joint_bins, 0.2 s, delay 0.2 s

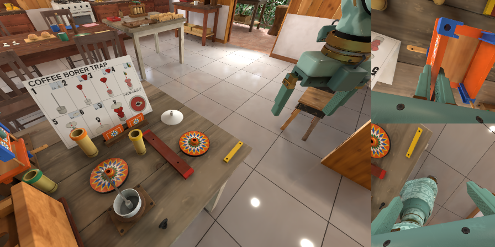R joints 142 55 -115 113 151 -111 89, 432 -268 329, 1 -1 -100, 0 -100 1, 110. L joints 84 75 -68 71 124 -118 -100, 469 588 190, 0 0 -100, -70 71 0, 9. Torso joints 291. Base. Head 0 45. Camera 166 0 548, 71 0 -71, 0 -100 0

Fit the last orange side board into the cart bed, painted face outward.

128 128 128 128 128 128 128 255 119 127 128 127 122 141 121 0 128 128 128 128 128 128
